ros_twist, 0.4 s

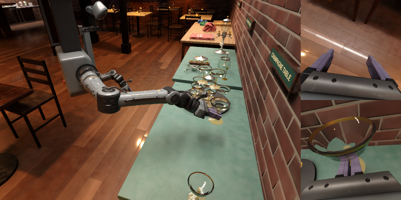R 544 -756 895, 73 -56 -39, -61 -79 0, 9. L 468 255 530, 42 -25 -87, -54 -84 -2, 94. Base. Camera -103 -1234 1450, 40 75 -53, 88 -48 -1

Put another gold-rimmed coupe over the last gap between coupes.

right_twist: {linear: {x: 0.058, y: 0.230, z: 0.058}, angular: {x: 0.00, y: 0.00, z: 0.20}}
right_gripper: {position: 0.000}
left_twist: {linear: {x: 0.000, y: 0.000, z: 0.000}, angular: {x: 0.00, y: 0.00, z: 0.00}}
left_gripper: {position: 0.094}
cmd_vel: {linear: {x: 0.000, y: 0.000}, angular: {z: 0.000}}
